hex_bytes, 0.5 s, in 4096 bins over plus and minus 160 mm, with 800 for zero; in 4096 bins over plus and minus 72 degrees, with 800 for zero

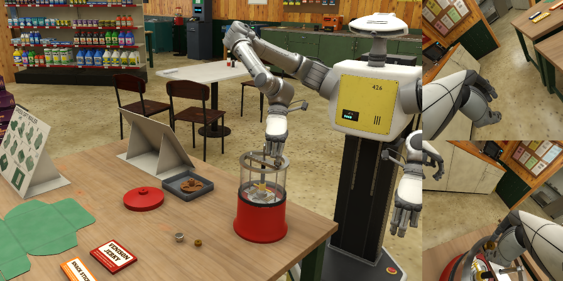R 219 502 1080, 0 100 0, -26 0 -97, 9, tips 16 32 134, 17 68 135, 7 47 78, -11 44 69. L 513 590 833, 0 100 0, 50 0 87, 30, tips 15 -27 134, 25 -73 135, 7 -74 135, -11 -44 71. Base. Camera 794, 0 37 93, 100 0 0

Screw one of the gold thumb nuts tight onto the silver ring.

8067F78057FB7FBC6EFFF7FD8317F58067D87F18018037CA8008077C98028017FF800800800B4E800800800800800800800800800800800800800800800
